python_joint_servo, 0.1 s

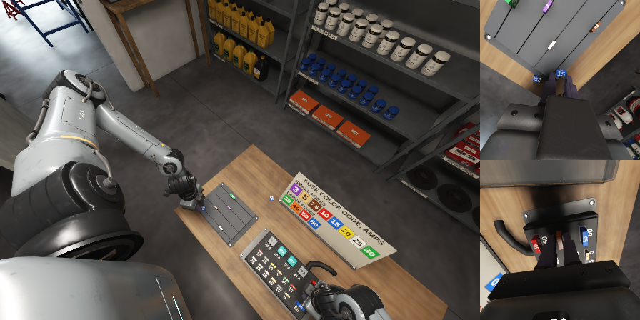R joints 71 29 -118 101 -55 -23 58, 351 -144 66, 0 0 -100, -98 -19 0, 18. L joints 11 83 -74 122 -27 -25 58, 178 340 70, 4 -19 -98, -73 -67 10, 19. Torso joints 738. Base. Camera 196 55 893, 26 40 -88, 84 -55 0
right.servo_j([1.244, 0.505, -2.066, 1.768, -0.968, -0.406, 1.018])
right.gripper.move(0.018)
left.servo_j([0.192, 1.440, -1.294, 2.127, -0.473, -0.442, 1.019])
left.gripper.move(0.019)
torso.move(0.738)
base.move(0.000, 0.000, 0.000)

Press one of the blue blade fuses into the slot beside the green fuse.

right.servo_j([1.244, 0.506, -2.067, 1.770, -0.965, -0.406, 1.017])
left.servo_j([0.223, 1.389, -1.260, 2.123, -0.464, -0.312, 0.871])
left.gripper.move(0.009)
